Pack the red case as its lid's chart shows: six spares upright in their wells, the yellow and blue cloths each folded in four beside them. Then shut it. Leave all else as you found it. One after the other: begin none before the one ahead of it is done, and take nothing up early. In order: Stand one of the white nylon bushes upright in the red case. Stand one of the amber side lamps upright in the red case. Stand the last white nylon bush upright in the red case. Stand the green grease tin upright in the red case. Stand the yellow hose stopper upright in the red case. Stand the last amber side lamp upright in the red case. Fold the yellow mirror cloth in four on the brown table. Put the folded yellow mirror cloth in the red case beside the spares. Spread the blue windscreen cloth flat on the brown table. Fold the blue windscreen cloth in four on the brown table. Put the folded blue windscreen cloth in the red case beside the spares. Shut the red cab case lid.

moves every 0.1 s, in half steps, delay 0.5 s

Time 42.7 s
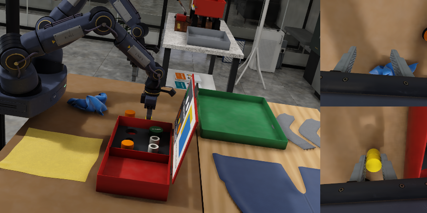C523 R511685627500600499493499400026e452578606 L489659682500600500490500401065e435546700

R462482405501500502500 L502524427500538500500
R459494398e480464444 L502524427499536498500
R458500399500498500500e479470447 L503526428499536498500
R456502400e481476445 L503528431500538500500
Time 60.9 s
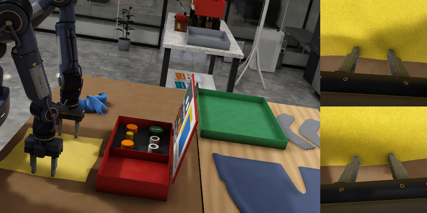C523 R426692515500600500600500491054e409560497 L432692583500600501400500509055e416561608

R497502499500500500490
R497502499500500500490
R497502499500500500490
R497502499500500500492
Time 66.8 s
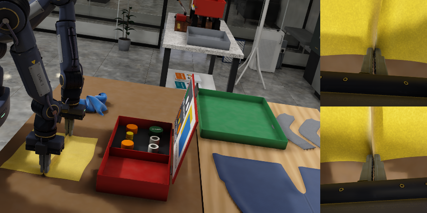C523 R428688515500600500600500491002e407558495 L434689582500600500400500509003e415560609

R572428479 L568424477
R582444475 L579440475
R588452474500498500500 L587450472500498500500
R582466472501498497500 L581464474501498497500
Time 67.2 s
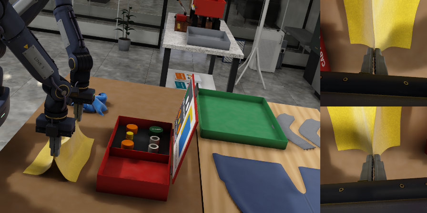C523 R437669512500600500600500491002e398550484 L442670579500600500400500509003e406553616

R566482476499500491500 L566480476499498491500
R517520486497500481500 L517518486500500481500
R467556497498500471500 L468554499499500472500
R436570504498500468500 L437570506498500468500
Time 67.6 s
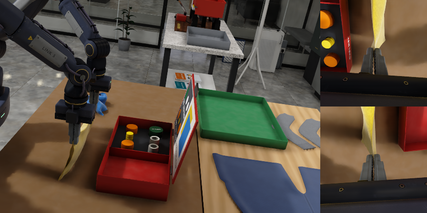C523 R454655507500600500600500492002e396549479 L458655575500600500400500508003e405552615

R428568507499500472500 L428570507498500471500
R428566507499498477500 L427566502498500475500
R431558504500500481500 L433558503497500481500
R441546505498500487500 L442544502498500487500e490486411
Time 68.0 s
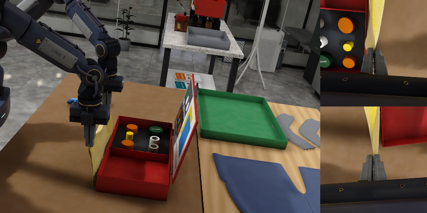C523 R463655503509600499599491493002e399552478 L468655570509600500401509507003e410555611

R460528505499500491500 L459528503500500493500e491494424
R471520502500500493500 L471520502501500494500e502502458
R475518502 L473520503499500496500e514512500
R475518502498500494500 L475520502498500494500e522518531
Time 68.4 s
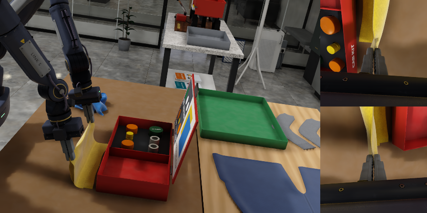C523 R449670504528596498596472494002e395547486 L453670572529596499404529507003e405549605

R475518502498500494500e498528580 L476520504500498493500e528524539
R469522504499500491500e498538585 L469524504499500491500e536532544
R450540504498500487500 L450540504498500487500
R437552503498500482500 L437550503499500484500
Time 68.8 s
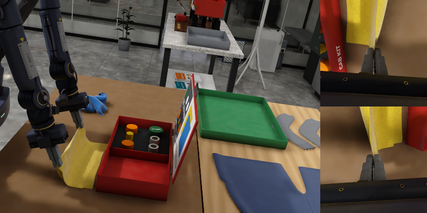C523 R440677505534594498594466494002e394547509 L445676572534594498406534507003e403547590

R443544501499500484500 L443544501497500485500
R461528499500500488500 L461528499497500488500
R480514499 L479514497
L493502497501500497500
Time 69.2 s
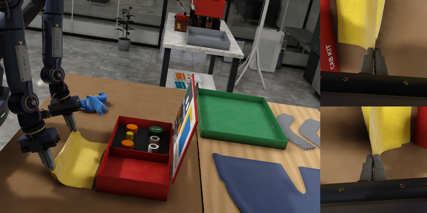C523 R434682506539592498592461494002e394553527 L439682573539592498408539507003e409552597

hold
hold
R491494501501500502520 L491494501499500503519
R486488500501500504500 L485488503502500506500
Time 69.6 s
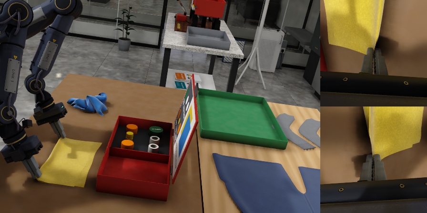C523 R424690506548588496587452494002e393573551 L428690573548588496412548506003e421568603

R481486500502500506500 L482484502501500509500
R483486499502500506500 L484482501501500509500
R487482502501500509500 L488478500501500509500
R491478501500500512500 L493472500503502512500
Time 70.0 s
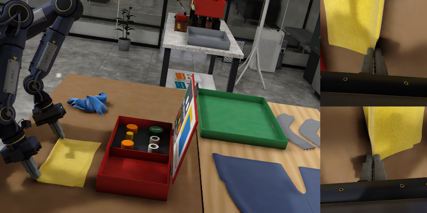C523 R424690506548588497588452494002e393574552 L428690573548587497413548506003e422569602

R497472499502500513500 L497468499503500515500
R502468499502500513500e489428424 L503462498502500518500e433430467
R503464498501500516500e488426408 L503462501504500521500e420426433
R504466499502500518500 L509460492499498517500e426440431
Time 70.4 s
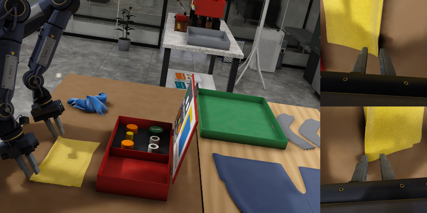C523 R420687506544590497590456494022e391569549 L425687574543590497410543506022e419564603

R513468501501498516500 L512464482496492512500e462472501
R519468504499494517500 L508472483498488511500e495496558
R526468507499492517500e508480323 L499478491497486514500
R536470508500482512500e509500363 L497480485494480513500
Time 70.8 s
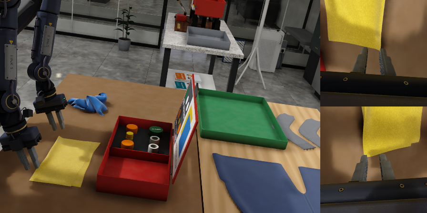C523 R420681507535594498594465494022e389555536 L425680574532595499405532507022e408552600

R537480516500470512500e518516407 L497484481495470510500
R545484521500466512500 L497488478494464509500
R549490523502466511500 L498490475493464507500
R551492527502466511500 L499490472491464508500
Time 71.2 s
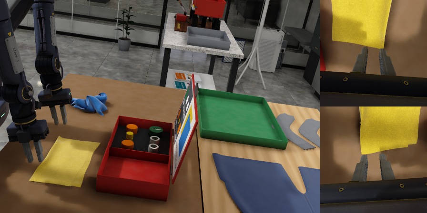C523 R424674507523597499597477496022e389543506 L427673571522597499403522501022e399544598

R551492527502464511500 L498492471492464510500
R550492525501464509500 L496494472494462509500
R549492523501466509500 L496494472493464507500
R546494527501464509500 L496496472491464508500
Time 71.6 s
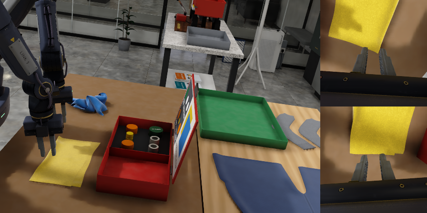C523 R433670511514599503598486516022e392545483 L427670567515599499403514478022e399544603

R540498531501466509500 L496498472493464507500
R534500533500466507500 L496498472496462505500
R528500532500466507500 L496498472497464502500
R522500526499464503500 L495502474498464501500
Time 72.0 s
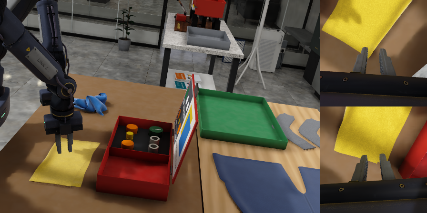C523 R444668516505600506591493542022e399553477 L427668561510599497413507452022e400545602

R517502522499464498500 L495504474500462500500
R510502520498464494500 L496504472500462500500
R509502521498464494500 L493504471500462500500
R510504522498464497500 L494506473500462500500
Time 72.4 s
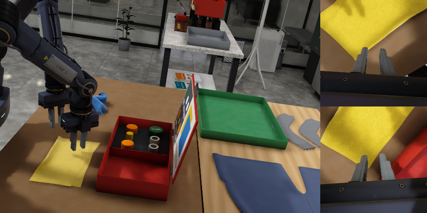C523 R453668522496600507577499563022e408561477 L427668555506600494429500430022e401545598

R510504522498464497500 L494506473499462498500
R508504523498464494500 L492506474499462498500
R505504523498466494500 L494506476502464499500
R506504524498464497500 L495506477500468500500
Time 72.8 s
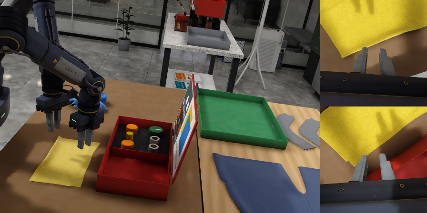C523 R457669527496600505557499582022e412566480 L426669549507600496452500412022e400545590

R504506524498464497500 L495504482500476500500
R503506522499470496500 L497502492500486500500
R502504518499478496500 L496500498
R501502509499488498500
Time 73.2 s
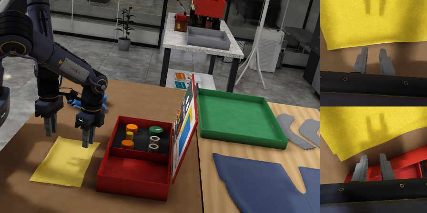C523 R459670532498600502533499594022e414569483 L425671543509600498478500402022e398545580

hold
hold
R493526504500500500533 L506526501500498500533
R491556508500498500500 L514554503
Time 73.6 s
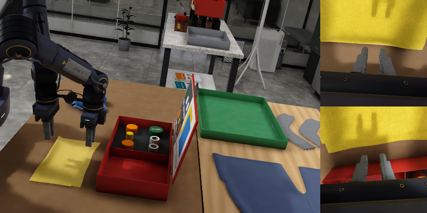C523 R460671536500600501510499599022e416571486 L424671540509600500493500400022e397546574

R489576509 L515572505500498500500
R492576510500498500500 L511572502
R494562506 L503560501499498498500
R497542502 L499544503
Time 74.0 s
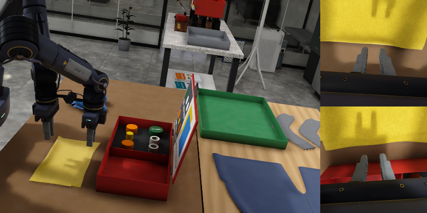C523 R460672537500600500507500600022e417572486 L424672540509600500493500400022e397546574

R497524499 L498528501
R497512499 L500514500
R498504501
hold
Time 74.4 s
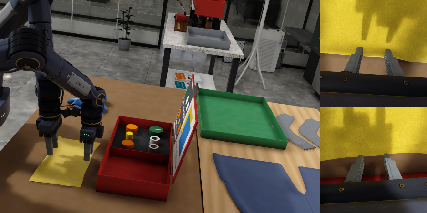C523 R459688539500600500505500600045e421579490 L427687540508600500495500400049e404555566

L498502501
hold
hold
L498502501503500501500
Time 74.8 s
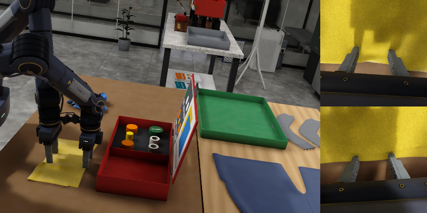C523 R459692539500600500505500600055e423583491 L427692540509600500495500400055e406560561

L498504501504500499500
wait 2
R498502501500500500490 L498504501503500501490
R498502501500500500490 L498504501503500501490
R498502501500500500490 L497504502502500499490
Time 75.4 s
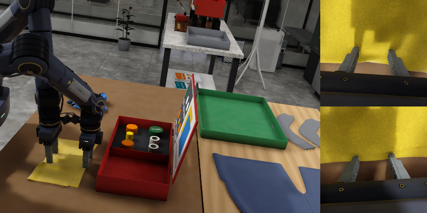C523 R459692539500600500505500600055e423583491 L428692540509600501495502400055e406560561

hold
L498504504503500501490
L498504504501500502490
L498504504503500501490
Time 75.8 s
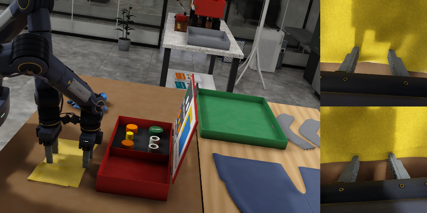C523 R459692539500600500505500600055e423583491 L428692540509600502495502400055e406560560

R497502499500500500490 L498502504502500499490
R497502499500500500490 L497502502502500499490
R497502499500500500490 L496504505503500501490
R497502499500500500490 L497502502501500502491
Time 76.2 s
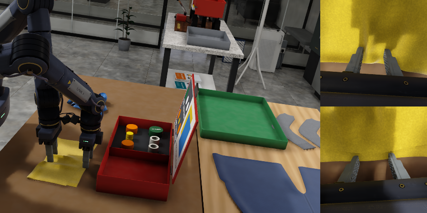C523 R459692539500600500505500600055e423583491 L428692540509600501495502400035e405560560

R497502499500500500490 L497502502500500500492
R498502501500500500490 L497504502500500500495
R497502499500500500490
R497502499500500500492
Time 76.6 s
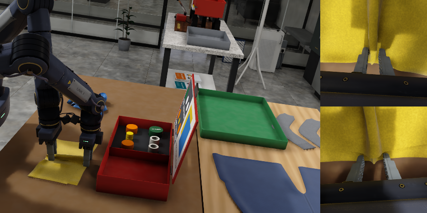C523 R459692539500600500505500600030e423583491 L428692540509600502495502400016e405560560

R497502499500500500495
hold
hold
hold
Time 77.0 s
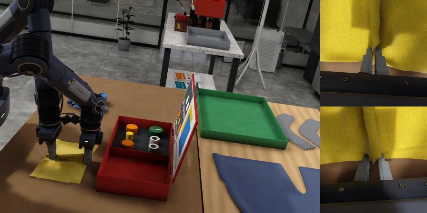C523 R459692539500600500505500600010e423583491 L428692540509600502495502400005e405560560

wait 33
R498470501 L497472502
R497436499 L497438502
R497408499 L498410501497500499500e475442569
R497402499 L498402501497502499500
R499410496502508499500 L502410503500508500500
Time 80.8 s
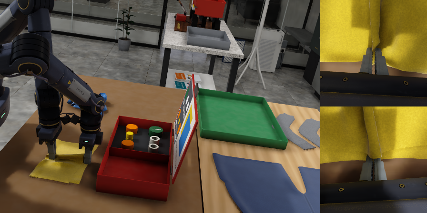C523 R459692539500600500505500600003e423583491 L428692540509600502495502400005e405560560

R500422486504516499500 L505424504503516501500
R501442476506524501500 L509444506504524499500
R502458475507532500500 L510458508506532498500
R501466473506536498500 L510466508508536497500
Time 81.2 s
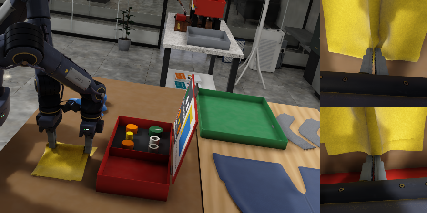C523 R459678539500600500505500600003e419576489 L428678540509600501495501400004e402552568

R501468473506536498500 L510468508508534497500
R499470472508534497500 L513470508508534497500
R497472473508534497500 L514472507508534497500
R497474473507534496500 L514474507508536497500
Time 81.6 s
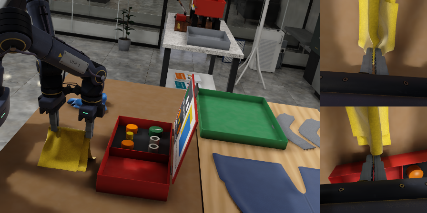C523 R459663535501600504519496598003e413567484 L429663541510600501481503402004e396544580

R496476476507536496500 L516476506507536496500
R495478474505536497500 L518480505506534494500
R494480476505534497500 L518482505507534496500
R493482478506534494500 L519482504507534496500
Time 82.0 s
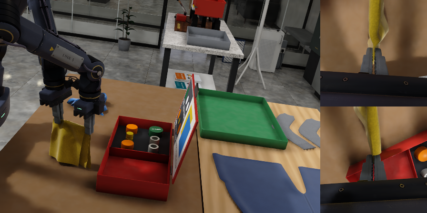C523 R459657530504600508543491590003e408561478 L432657543512599504457509410004e395542585

R492484477506536494500 L519484504506534494500
R491486479504534495500 L518486502503534493500
R490488480504534495500 L520488501503534493500
R490488480505536492500 L523490502505536492500
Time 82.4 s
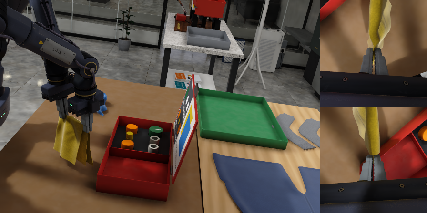C523 R459652524510599511565485575003e402555474 L436652544517598505435515425004e394541589

R491490482505534492500 L523490499505536492500
R489492483503534493500 L523490499503534493500
R487494484500536493500 L525492498502534492500
R488494486502534492500 L524494496502534492500
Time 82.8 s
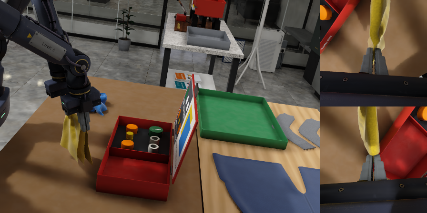C523 R458649519517598512581480555003e395550473 L441649545522598504419520445004e394541592

R487494487502534492500 L523496495502536492500
R488496486500536493500 L524496494502536492500
R488498489500534493500 L522498493500534493500
R489498490501528494500 L520498494500528493500
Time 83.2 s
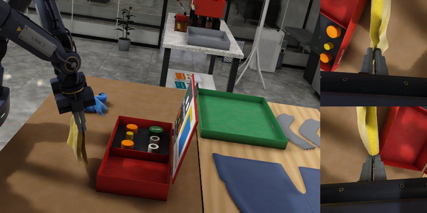C523 R456647515524597509591474532003e389546473 L446647544527596500409526468004e395542594

R491498494499522496500 L514498496501520494500
R495498496499512498500 L507498496501510497500
hold
R497498499
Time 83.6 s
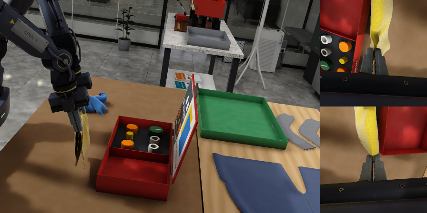C523 R454647512531595502595468507003e385542477 L451646543532595494405532493004e397543597

L497498502500500500500
hold
hold
hold
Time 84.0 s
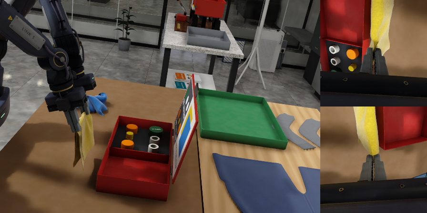C523 R452646511534594498594466495003e382540480 L454646542534594490406534505004e398544599

hold
hold
hold
hold
